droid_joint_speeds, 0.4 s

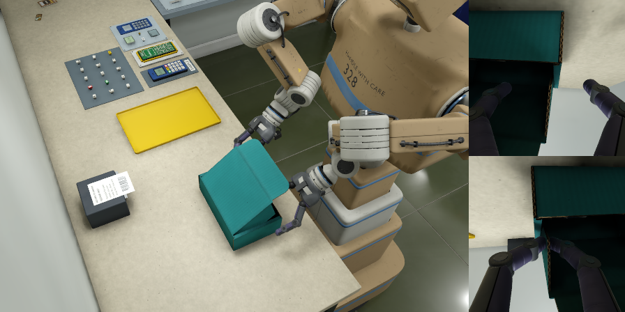R joints 104 -11 -133 123 -78 -55 144, 422 -99 95, 76 13 -64, -6 99 12, 0, tips 0 -7 146, 0 7 146. L joints 104 -11 -133 123 -78 -54 143, 422 100 94, 76 -12 -64, 6 99 -12, 94, tips 0 56 146, 0 -55 147. Torso joints 491. Base. Camera 786 569 1053, -30 -55 -78, -89 45 2

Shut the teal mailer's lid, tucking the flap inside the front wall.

[-0.01, 0.00, 0.00, -0.01, 0.00, 0.00, 0.00, 1.00, 0.000, 0.000, 0.000, 0.000, 0.000, 0.000, 0.09, 0.07, 0.01, 0.26, 0.03, -0.04, -0.03, 0.25, 0.000, 0.000, 0.000, 0.000, 0.000, 0.000, 0.002, 0.000, 0.000, 0.000]
